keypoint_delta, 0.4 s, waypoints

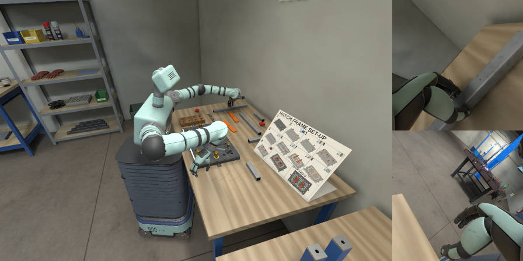R -8 624 618, -1 100 0, -87 -1 -50, 45, tips 12 10 104, 18 68 105, 3 68 106. L 271 772 1547, -1 100 -1, 27 0 -96, 19, tips 13 -23 104, 17 -55 105, 4 -55 105. Base. Camera 762, -3 54 84, 100 5 0

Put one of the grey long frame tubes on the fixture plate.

R499500499505500502497501498t500499500i500500500m500501500 L488445481493500514510500487t503475490i499515495m500511496 B500500500
